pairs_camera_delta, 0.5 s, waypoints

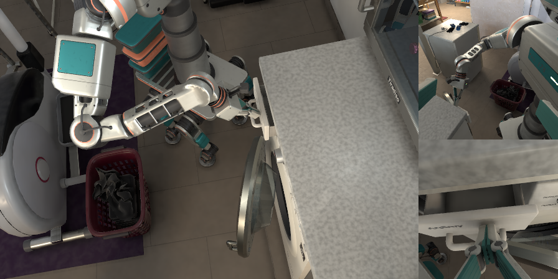R 148 -85 1234, 67 20 71, 24 85 -47, 0. L 173 -650 935, -60 76 25, -48 -60 64, 144. Camera 1989, -14 -45 -88

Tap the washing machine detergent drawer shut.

R: position x=+38 y=-8 z=-3 rotation rx=+0.0 ry=+0.2 rz=-0.1 | L: position x=+1 y=+0 z=+0 rotation rx=+0.0 ry=-0.1 rz=+0.0
